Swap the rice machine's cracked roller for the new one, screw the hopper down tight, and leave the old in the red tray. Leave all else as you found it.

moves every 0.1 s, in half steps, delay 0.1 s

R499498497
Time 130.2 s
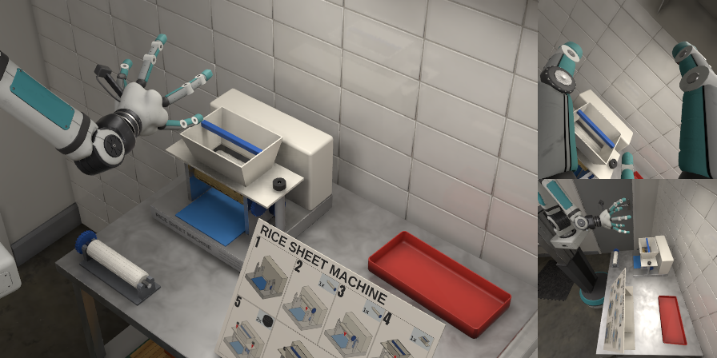C540 R447737609539507592589523460158t500410647i585472647m553573647r447573647l415472647e355658536

B502495500
B507483500
B512469500
B515460500
B515460500
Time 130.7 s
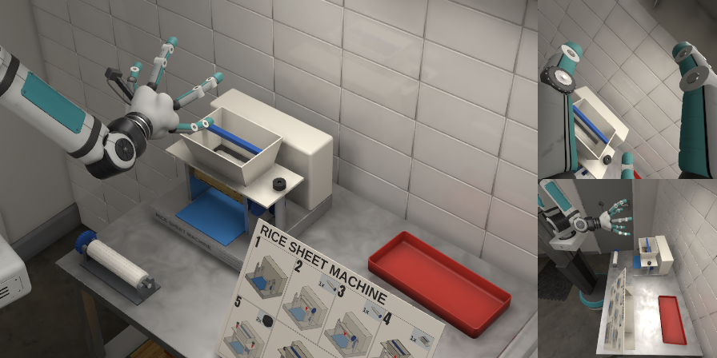C540 R455736604539507592589522460158t500410647i585472647m553573647r447573647l415472647e361658532

B512470500
R491498506 B506485500
hold
hold
hold
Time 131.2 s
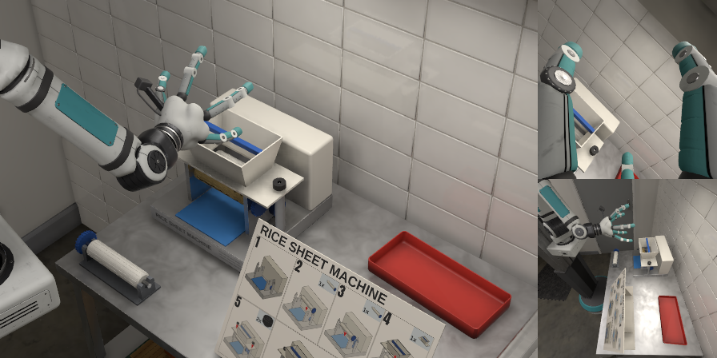C540 R465736599539507592589522460158t500410647i585472647m553573647r447573647l415472647e373658525

hold
hold
hold
hold
hold
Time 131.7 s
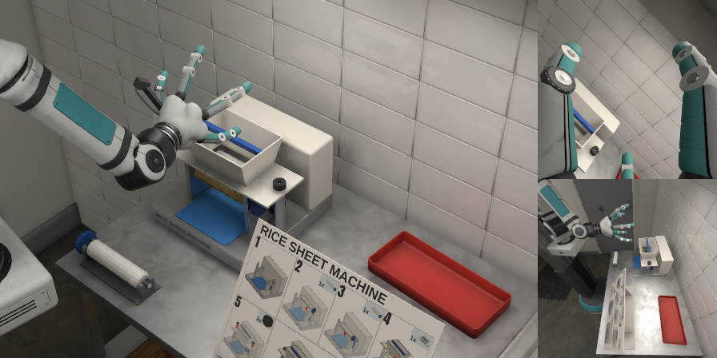C540 R465737598539507592589523460158t500410647i585472647m553573647r447573647l415472647e373658525

R504506501499500509500t500503500i497501500m498498500r502498500l503501500
R511514502498498521500t500506500i494502500m496495500r504495500l506502500
R516520506496498531500t500509500i492503500m495493500r505493500l508503500
R519524508494498537500t500510500i491503500m494492500r506492500l509503500
R519526508494498542500t500509500i490503500m494492500r506492500l510503500
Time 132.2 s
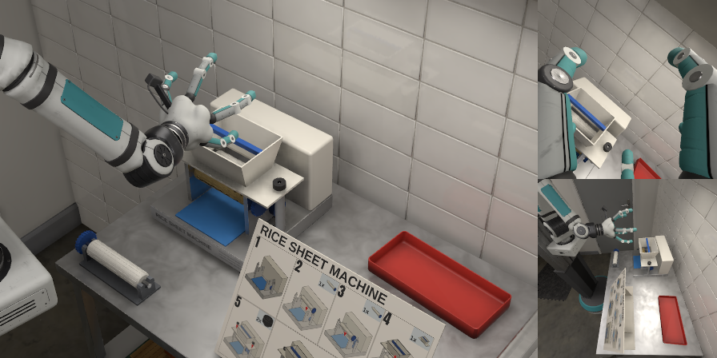C540 R468740599536516592584537461148t500418647i578475647m548566647r452566647l422475647e375658526

R519526508494500542500t500507500i490503500m494491500r506491500l510503500
R520526509492502540500t500505500i490503500m494491500r506491500l510503500
R520526509490504539500t500505500i490503500m494491500r506491500l510503500
R519526508490504539500t500506500i490503500m494491500r506491500l510503500
R517524507492506538500t500507500i490504500m493491500r506491500l510504500
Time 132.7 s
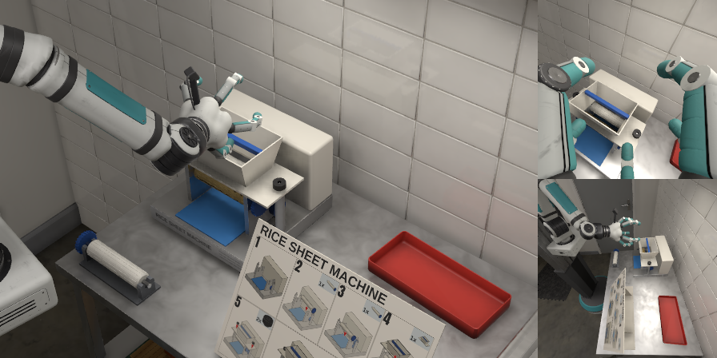C540 R473749602527535590563564456119t500429647i563479647m539553647r461553647l437479647e382659527

R519524508492508538500t500508500i489504500m493491500r507491500l511504500
R519524508490508537500t500509500i489504500m493491500r507491500l511504500
R516524508489508534500t500509500i489503500m493491500r507491500l511503500
R516524508489508534500t500509500i489503500m493491500r507491500l511503500
R517524507489510534500t500508500i489503500m493490500r507490500l511503500
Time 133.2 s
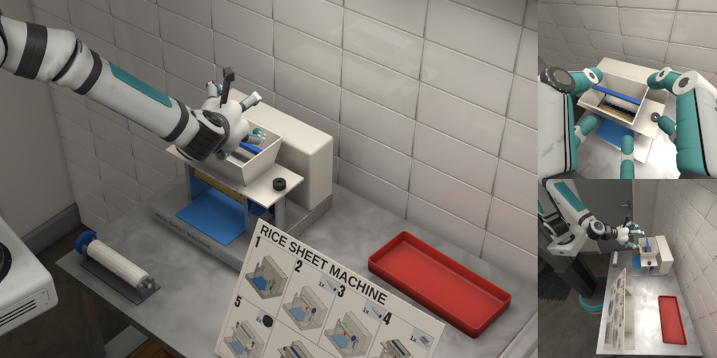C540 R478757605518551584535577446088t500442647i547485647m529540647r471540647l453485647e389661530

R517524507488512533500t500509500i489504500m493490500r507490500l511504500
R517522507489512531500t500510500i489504500m493490500r507490500l511504500
R516522508487512530500t500511500i489504500m493490500r507490500l511504500
R514522507487514530500t500511499i494502499m496495499r504495499l506502499
R514522507487514530500t500511499i494502499m497496499r503496499l506502499
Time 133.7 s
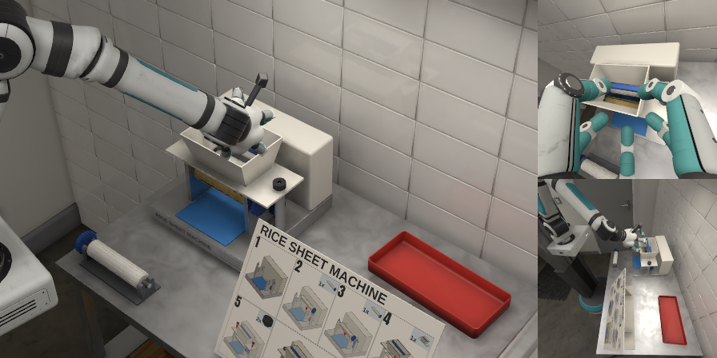C540 R483765608508566575501575434052t500459647i530490647m518525647r482525647l470490647e399665535

R516522506485514529500t500511500
R517522507485516529500t500502499i495501498m497496498r503496498l505501498
R516522508485516529500t500512495i480506491m488483491r513483491l520506491
R516522508484516528500t500502501i500500501m500500501r500500501l500500501
R516524508482518527500t500501502
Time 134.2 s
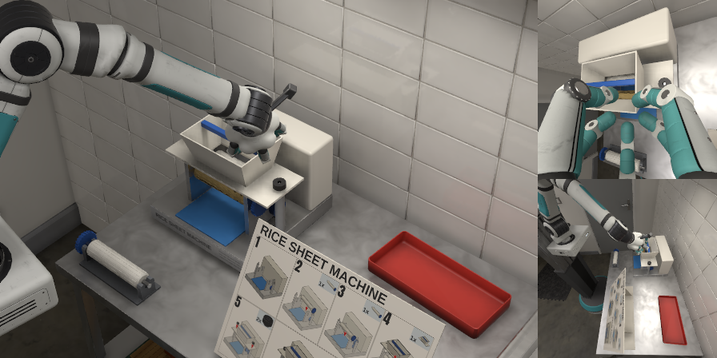C540 R487771610499576566475563427027t500472644i518494642m511515642r489515642l482494642e406669538

R518524509482520527500t500498502i508498504m505507504r495507504l492498504
R518524509482520527500t500501500i504499501m503504501r497504501l496499501
R518524509481520525500
R516526508479522524500
R516526508479522524500
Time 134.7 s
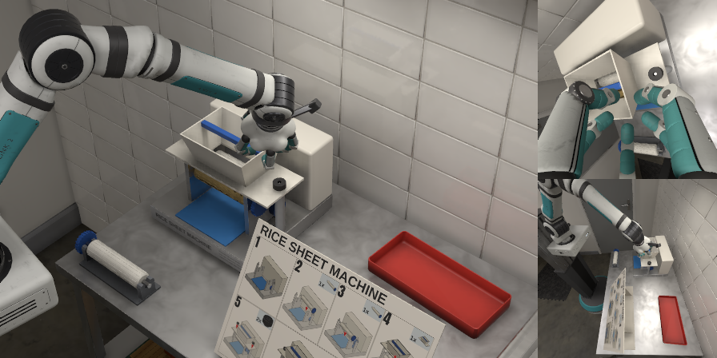C540 R492779612490585552447539425040t500472646i526492646m516522646r484522646l474492646e415677544

R518526509479522524500
R518526509478522522500
R516524508478522519500
R516522508479522517500
R514524507480520515500
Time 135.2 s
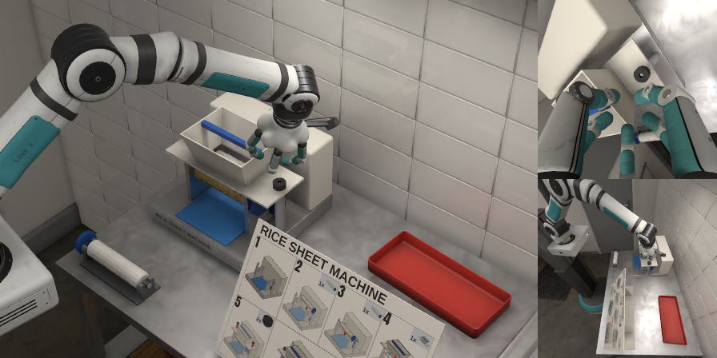C540 R497787615480591536427511433040t500472646i526492646m516523646r484523646l474492646e424687551

R513526509480518515500
R511532509481518514500
R507538507485516512500
R504536505493510507500
R501530503498504503500
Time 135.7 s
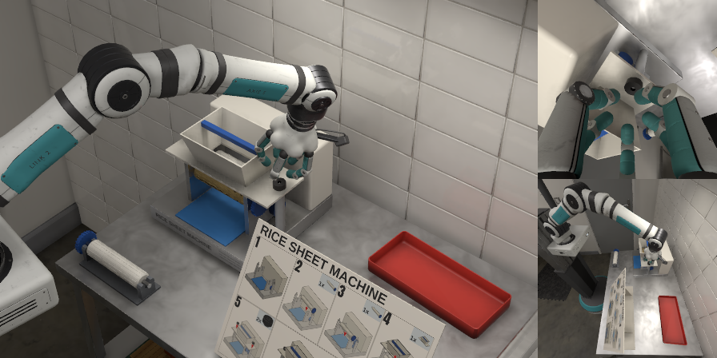C540 R500796617473593525417490446040t500472646i526492646m516523646r484523646l474492646e432700558

R497522501
R496516499
R497508498500500500500
hold
hold
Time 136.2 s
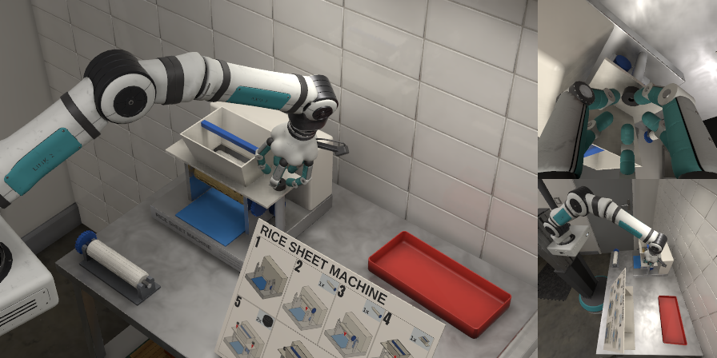C540 R500801618472593524416488447040t500472646i526492646m516523646r484523646l474492646e434704559

hold
hold
R498496499
R498494496
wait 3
R496516499498500499500
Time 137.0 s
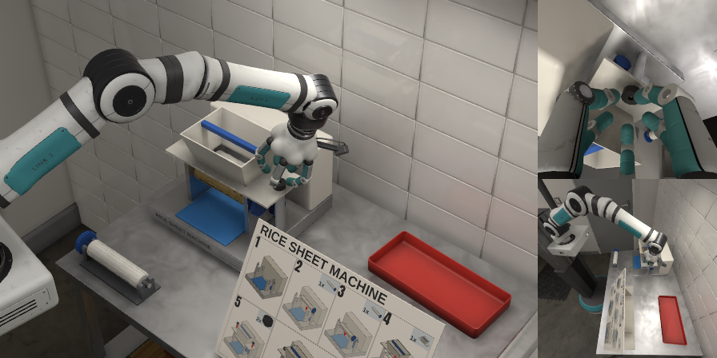C540 R500800617472593524416489447040t500472646i526492646m516523646r484523646l474492646e433704559

R493532500498500496500
R493536500496500495500
R494528498496500495500
R494516498
hold
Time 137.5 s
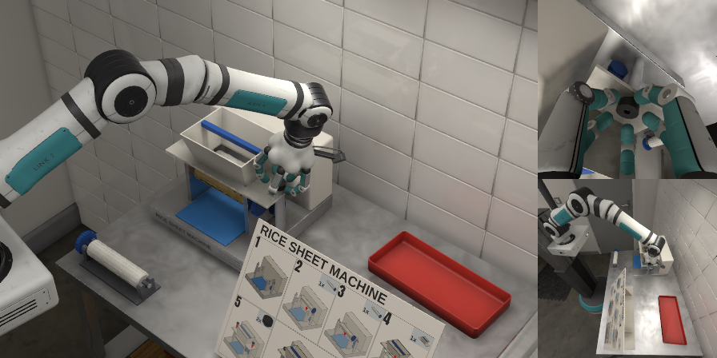C540 R499808618475594522416490447040t500472646i526492646m516523646r484523646l474492646e433705560

hold
Rt500501500i499500500m500499500r501499500l501500500
Rt500504500i496501500m498496500r502496500l504501500
Rt500504500
Rt500504500i496501500m497497500r503496500l504501500
Rt500504500i495502500m497497500r503496500l504501500
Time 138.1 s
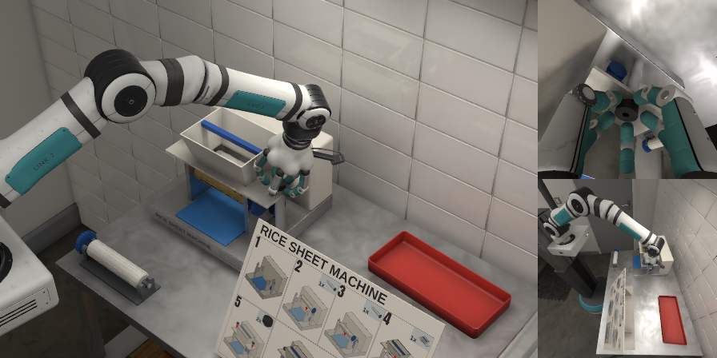C540 R499808618475594522416490447033t500476646i524492647m515519646r486519646l477493646e433705560

R498498499t500505500i495502500m497497500l504502500
Rt500499500i494502499m497496500r503496500l500501500
Ri493502499m497496500r503496500
R496500499500500500500i497500499m497496500r500500499l500499500
Rt500505498i493502496m498496497r503496497l507502497
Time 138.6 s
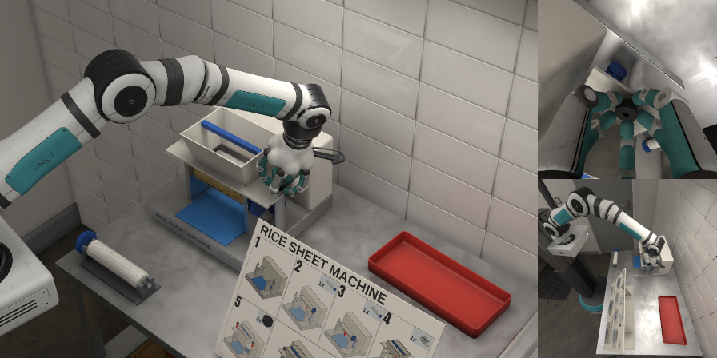C540 R499808617475594522416490447027t500476647i522493648m511516647r488516648l477493647e433705560

R497502501t500511496i486505493m494491494r508490494l514504494
Rt500515494i480507489m490486490r511485491l519506490
R497500501503494499500t500513494i478507488m490485489r511485489l519506489
R498500499511460491500i479506488r511484489
R498500499521424483500i479505489m490485490l518505490
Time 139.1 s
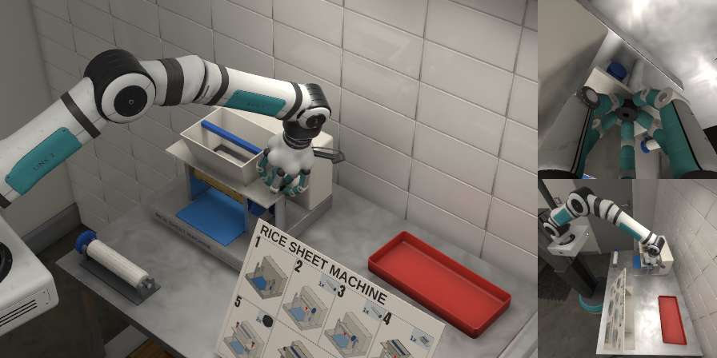C540 R499808618476595521419492442023t500479646i523494647m510515646r489516646l480494646e433705560

R498500499525408481500i478502489m491486491r511485490l518506490
R497498501524402478500t500513493i478499489r511487490
R498498503526400476500i477494489m492488492r511488491l518508489
R498498503527400477500t500515492i477488490m492489493r511490493l518509490
R497498505527400477500t500516492i484498493r510491494
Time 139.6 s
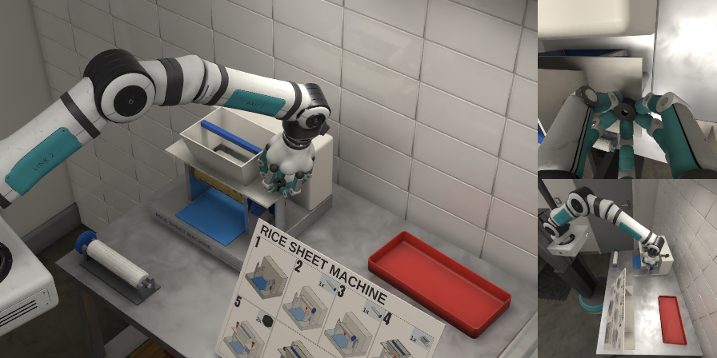C540 R499808617476595520494519402022t500476647i520502645m510513644r490512644l480493646e433705560

R495498504527398477500
R494498506527398477500
R494498506528400480500t500517491i483499492m491490494r507492495l516506491
R493500503528400480500
R493502503528400480500
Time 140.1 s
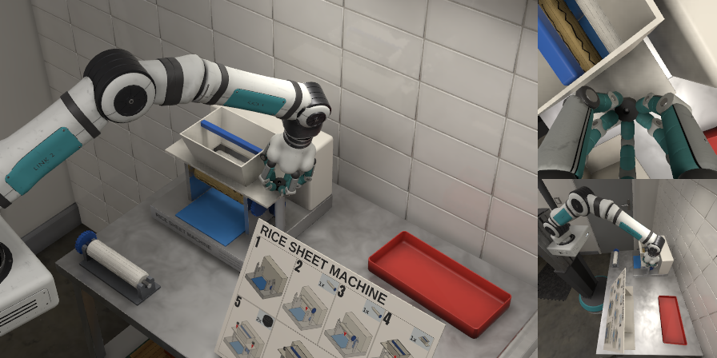C540 R500808617477595520579531447022t500477647i521503646m511514646r491513644l482494646e433705561

R491502503526400479500i482499490m490487491
R491502503526400479500
R492504502526400479500l513504493
R490504501528400480500
R490506501526398479500i486497494m491484490r507489495
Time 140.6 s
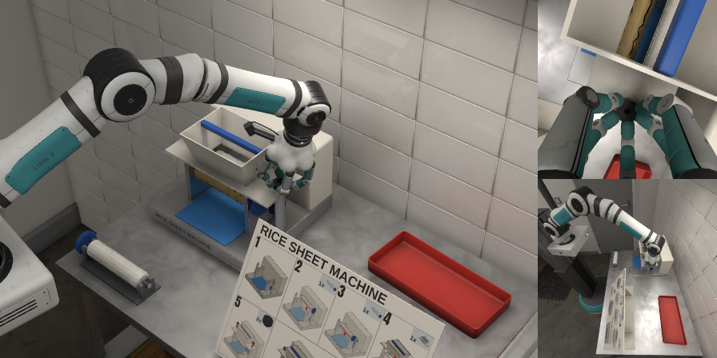C540 R500807618477595520591513540023t500479646i519505644m510516647r490514644l482495644e433704561

R491506499526398479500
R491506499525400481500i486498494m491482488r508488493l513503495
R491506499525400481500
R491508499526400479500m490481487r509486491
R491508499526400479500i487500493m491484490l513504494
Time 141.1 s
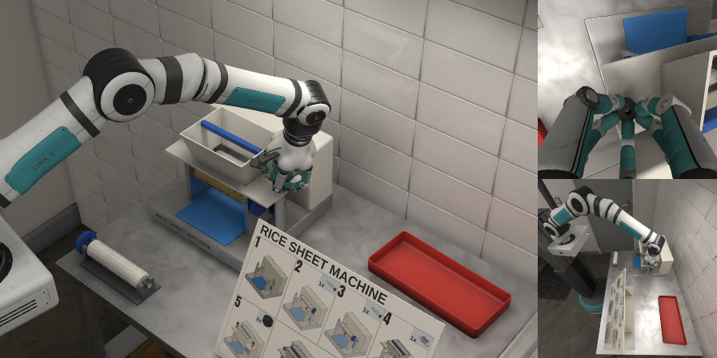C540 R500807618477595521519484597021t500480645i518504644m509513645r489516647l482495645e433704561

R492510497525400481500m494489493r510484489
R494510498523400480500m494487492l514504493
R494510498524400478500
R493510500526400479500
R493512500520422485500t500510495r507489493l516505491
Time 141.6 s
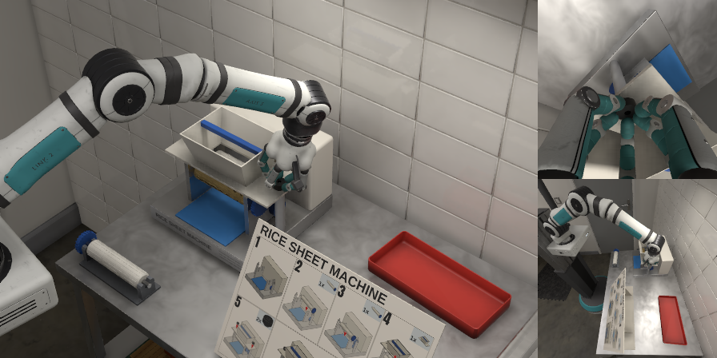C540 R500807618476595521431468565018t500482644i517506643m507515645r490513645l480494646e433704560

R494512501508462491500i489498495m497487493l517507490
R494512501502490497500r509489492
hold
hold
R494512501502502501500t500505498i495499498m499493497r505494496l509504495
R496510499502504501500t500499500i499500500m499500500r500499500l501500500
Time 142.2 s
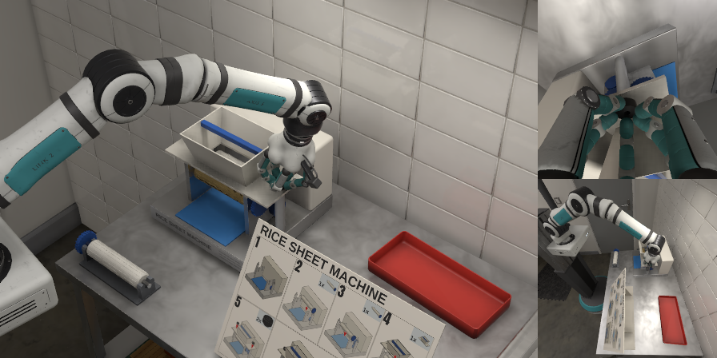C540 R500807617476595521415469543018t500482644i517506642m507515645r490513645l480493647e433705561

R496510499501504503500i501500500m500501500r499500500l499500500
R496510499499510504500t500499500r499501500
R498504496492546516500t500499500i502499500m501501500l499500499
R500498493482584527500t500498500m501502500r498501500
R502496494477598530500t500495501i505497501m504505501r495504501l495498500
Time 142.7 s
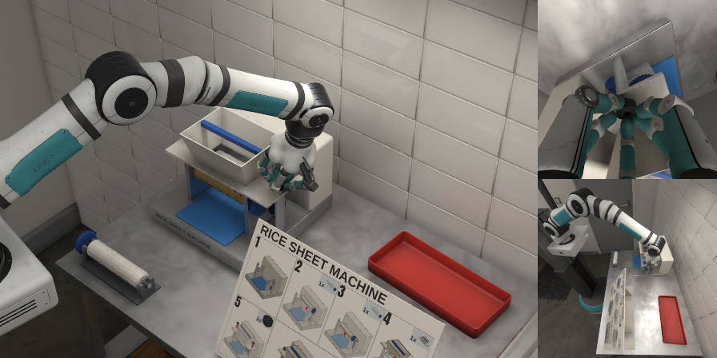C540 R500807617473594523426465557021t500480644i518506642m507516644r490514645l478493647e434706560

R502494494473598530500t500493501i506492503m506506501r492507501
R501496496471596529500t500495501i506490503m507505501r492509501
R499496497471596526500t500497501i504491503m505503501
R499498497471596526500i503493502m503501501r499502501
R499498497471596526500m502500501
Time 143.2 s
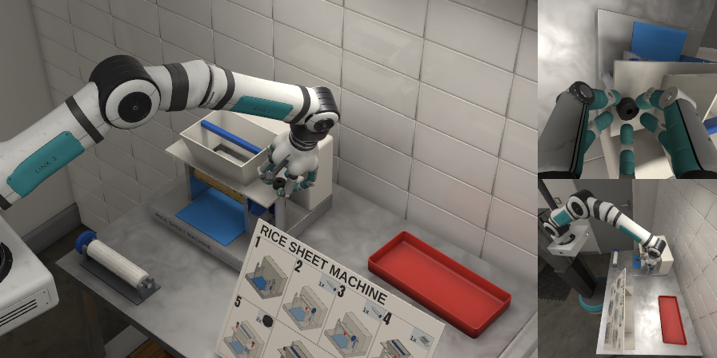C540 R500806617471592525512477597039t500473646i525496645m514522646r482523646l474492647e435707559

R499498497469596528500
R498498499469594528500r501499500
R498498499471594526500
R497498498471596526500
R498498496471596526500
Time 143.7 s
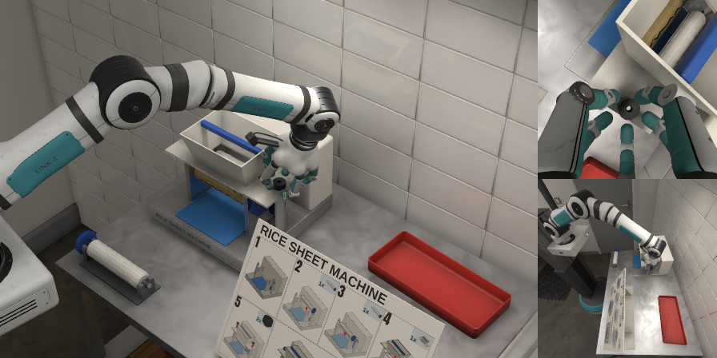C540 R500806617471592525586514550040t500472646i526492646m516522647r483523647l473491647e435707559

R499498497471596526500
R499498497469596528500
R498498499469594528500
R498498499471594526500
R498498499471596526500
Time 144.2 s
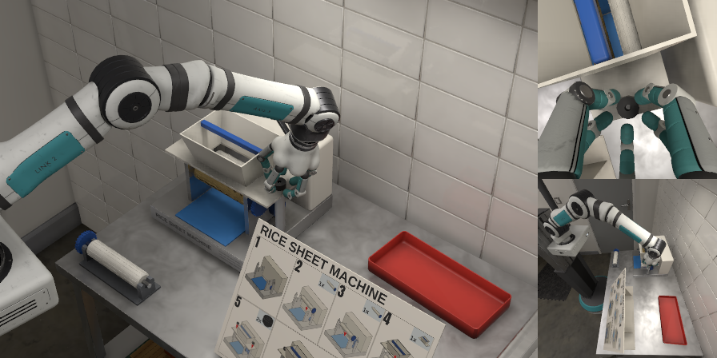C540 R500806617470592525582538458040t500472646i526492646m516522647r483523647l473491647e435707559

R498498496471596526500i500499500
R499498497471596526500
R498498499469596528500
R498500499471594526500
R496502499470592523500
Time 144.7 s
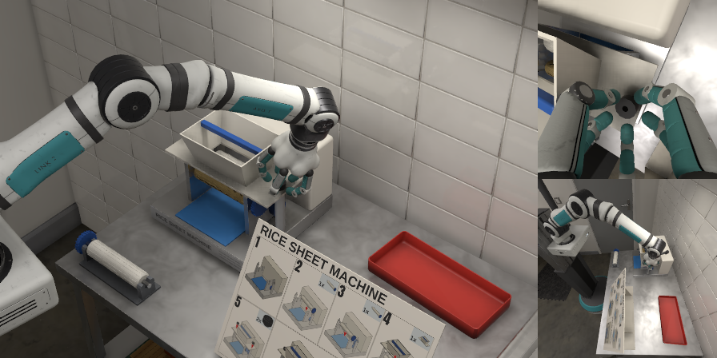C540 R500806617470592526494525403040t500472646i526491646m516522647r483523647l473491647e435707559

R494502501468592522500
R493504503468592519500
R493508503468590515500
R493506503475572512500
R494502501487536506500
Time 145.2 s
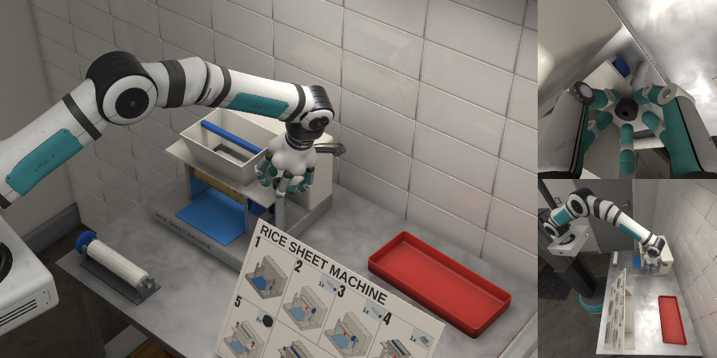C540 R499808618475594522420493440040t500472646i526491646m516522647r483523647l473491647e433705560

hold
hold
R499498497
Rt500502500i498501500m498498500r502497500l503501500
Rt500504500i496502500m497496500r504496500l505502500
Rm497496500r504496500
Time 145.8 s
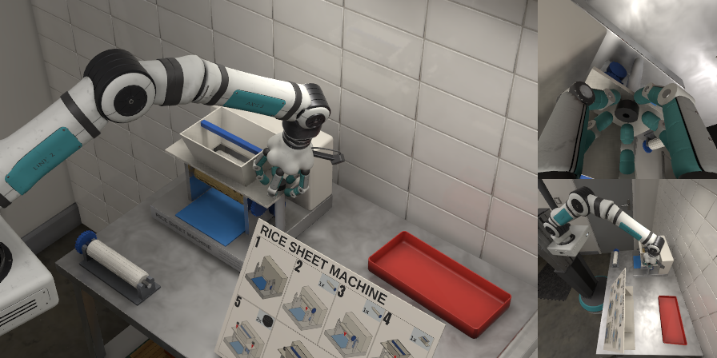C540 R499808618476595521415490448039t500473646i526491646m516522647r483522647l474492647e433705561

Rt500504500i496501500m497496500r504495500l505502500
Rt500504501i495501500m497496500r503495500l505501500
Rt500499501i500499500m497496500r503495500l506501500
Rt500499500m498498500r501499500l501500500
Rt500504497i494502497m497496497r504495496l506502496
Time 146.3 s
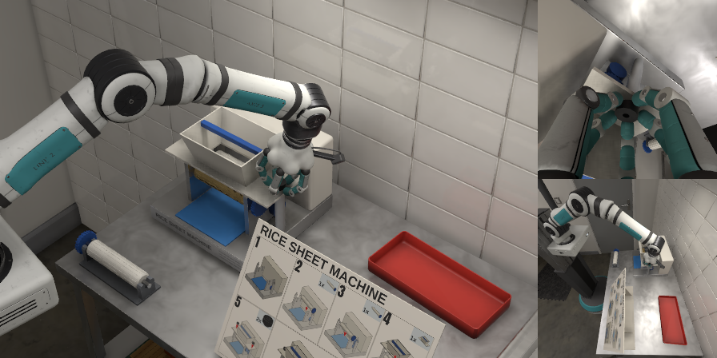C540 R499808618476595521415490448027t500476647i523492647m512517647r488516648l479493648e433705560

Rt500509496i489504495m495493495r506492494l510504494
Rt500508497i490504496r505493496l509503495
R499498497505482496500r505493496
R499498497517444490500l510502496
R499498497524416482500i489502495l510503495
R498498499524404478500i488498495m497492496r507493495
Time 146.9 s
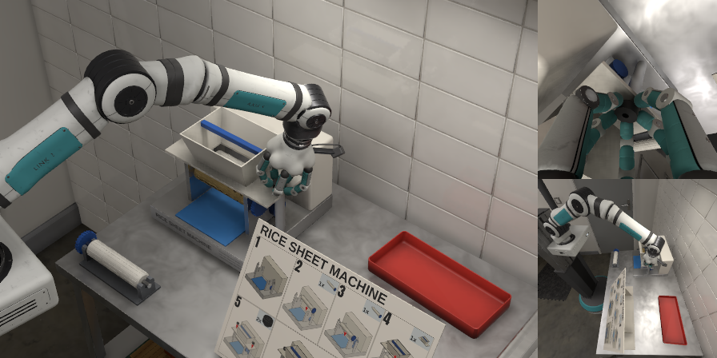C540 R499808618475594521433499426025t500477647i524497647m511516646r487515647l480493647e433705560

R497498501526402476500t500508496i486495494r508493495l512506493
R498498503526400476500t500510495i483491494m497492497r508494496
R498496503527400477500m497494497r507496497l512507493
R497496505529400478500m496496498r506497498l512508493
R497498505528400480500i490498496m494494496r504495497l511505494
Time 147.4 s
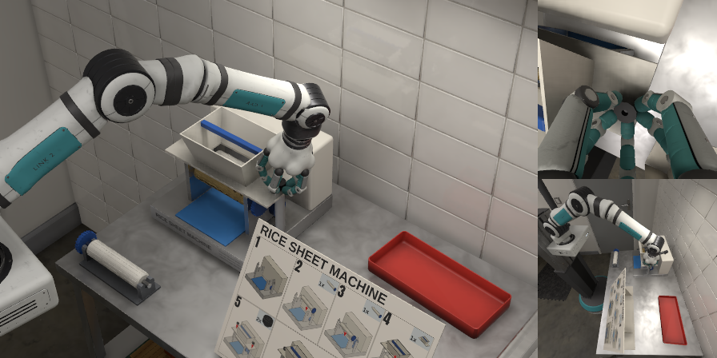C540 R500808617477595520531527409023t500476647i521499646m512514645r491514645l480494646e433705560

R495498504526400479500i489501495r502495498l511503494
R493498503526400479500l511501495
R493498503528400480500
R493500503528400480500t500511494i488501494r502495499
R492500502526402479500
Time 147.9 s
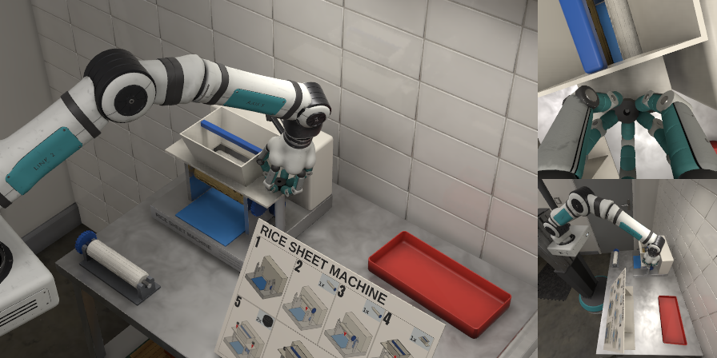C540 R500808617477595520592529472024t500477647i522500646m512516646r491514644l482494645e433705561

R492500502526402479500i488502494m495491496r502494499l509501497
R492502502526400479500
R493502500527400482500i487502493
R491504499525400481500m496489494r503493497
R491506499525400481500
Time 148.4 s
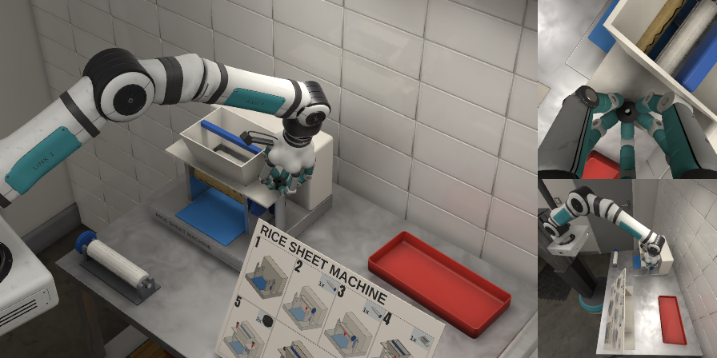C540 R500807618477595521577505563025t500479646i521503645m511517647r489515646l482494645e433704561

R491506499525400481500t500508496i490500495m496486492r505492496l508501497
R491506499525400481500
R491506499526400479500t500507497i492498497m497485492r506492495l507502498
R491506499526400479500
R492508497525400481500
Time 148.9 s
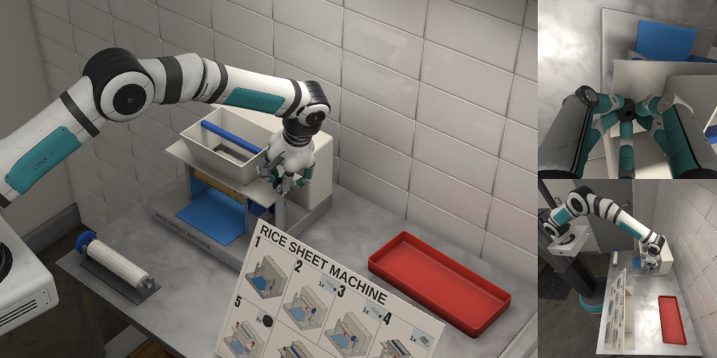C540 R500807618477595521492477597024t500480645i518504643m511517646r487515647l482494646e433704561

R494510498525402481500r508491494l508503496
R494510498524402478500m498490496r509491494l509504496
R494512498523406480500
R494512498516438487500
R496514499506476494500i494497499m500492497r507493495l511505494
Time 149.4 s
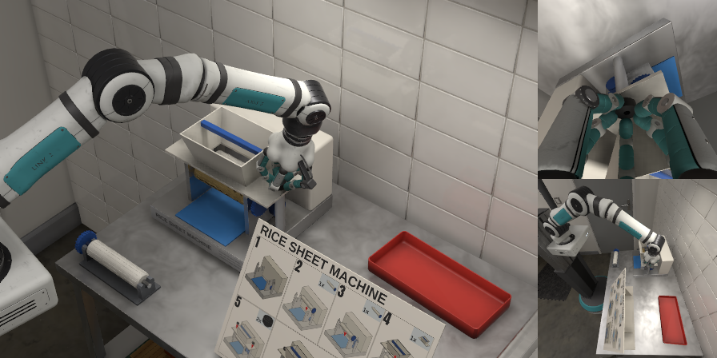C540 R499806618476595521417469547020t500479645i518504642m509514644r489513646l480493647e433704560

R496514499r504495497l512505493
Rt500507497i493492499m496493497r506493495
Rt500505498i495497499m497495497r505495496l510504495
R496514499500504500500t500502499i498498500m499498499r502498499l504502498
R497514498501504503500t500499500i501500500m501500500r500501500l499500500
R497512498501504503500m501500500
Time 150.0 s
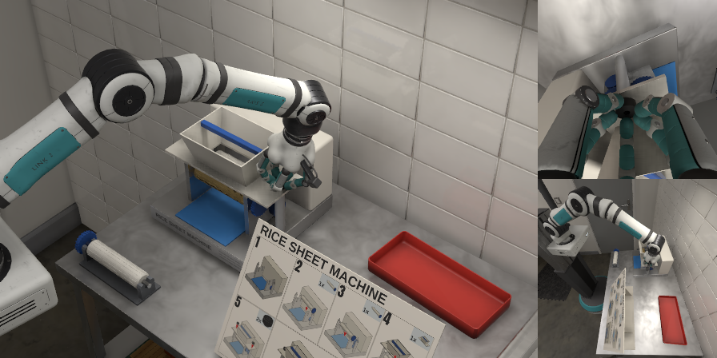C540 R500806618476595521415469543020t500479645i518504642m509514644r490513645l480493647e433705560

R497512498499510504500t500499500m501501500r499501500l499500500
R498506496493544514500t500499500i502499501l499499500
R500500493482582527500t500497500i504498501m502503501r497502501l498499500
R503498492476598532500t500496500i506498501m503504501r495503501l496498500
R502496494473600530500t500497500i503499501r493503501
